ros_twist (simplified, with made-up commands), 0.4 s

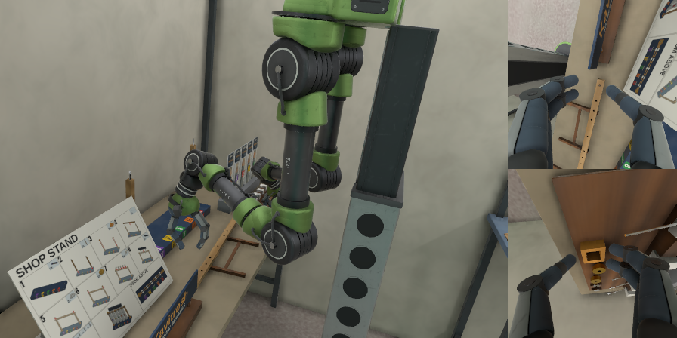R 277 -496 33, 8 -40 -91, 99 9 5, 45, tips 0 -33 145, 12 32 146, -12 27 145. L 350 145 179, -32 15 -94, 93 23 -28, 40, tips 0 29 146, 12 -28 147, -12 -28 146. Base. Camera -106 1002 794, 30 -89 -36, -93 -35 10

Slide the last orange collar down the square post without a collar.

right_twist: {linear: {x: 0.001, y: 0.000, z: -0.002}, angular: {x: -0.01, y: 0.00, z: 0.00}}
right_gripper: {position: 0.039}
right_thumb: {thumb_x: 0.000, thumb_y: 0.014, thumb_z: -0.001}
right_index: {index_x: 0.000, index_y: -0.011, index_z: 0.000}
right_middle: {middle_x: 0.000, middle_y: -0.016, middle_z: 0.000}
left_twist: {linear: {x: 0.001, y: -0.001, z: 0.000}, angular: {x: 0.00, y: 0.00, z: 0.00}}
left_gripper: {position: 0.040}
left_thumb: {thumb_x: 0.000, thumb_y: 0.000, thumb_z: 0.000}
left_index: {index_x: 0.000, index_y: 0.000, index_z: 0.000}
left_middle: {middle_x: 0.000, middle_y: 0.000, middle_z: 0.000}
cmd_vel: {linear: {x: 0.000, y: 0.000}, angular: {z: 0.000}}
